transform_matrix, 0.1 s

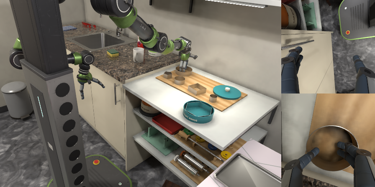R 801 -116 894, 10 3 -99, -95 -31 -10, 45, tips 0 -32 145, 12 31 147, -12 31 147. L 214 180 825, 34 -10 -94, -89 28 -35, 126, tips 0 75 145, 12 -74 147, -12 -74 147. Base. Camera -460 -886 1526, 63 59 -50, 70 -72 2
right matrix: 0.311 -0.945 0.100 0.801 -0.950 -0.310 0.027 -0.116 0.006 -0.103 -0.995 0.894; gripper: 0.045; thumb: 0.000 -0.032 0.145; index: 0.012 0.031 0.147; middle: -0.012 0.031 0.147
left matrix: -0.295 -0.894 0.337 0.214 -0.956 0.276 -0.103 0.180 -0.001 -0.352 -0.936 0.825; gripper: 0.126; thumb: 0.000 0.075 0.145; index: 0.012 -0.074 0.147; middle: -0.012 -0.074 0.147
base: 0.000 0.000 0.000

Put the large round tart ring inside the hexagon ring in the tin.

right matrix: 0.311 -0.945 0.101 0.801 -0.950 -0.310 0.026 -0.117 0.006 -0.104 -0.995 0.894; gripper: 0.058; thumb: 0.000 -0.042 0.145; index: 0.012 0.041 0.147; middle: -0.012 0.041 0.147
left matrix: -0.295 -0.895 0.336 0.214 -0.956 0.276 -0.103 0.180 -0.001 -0.351 -0.936 0.825
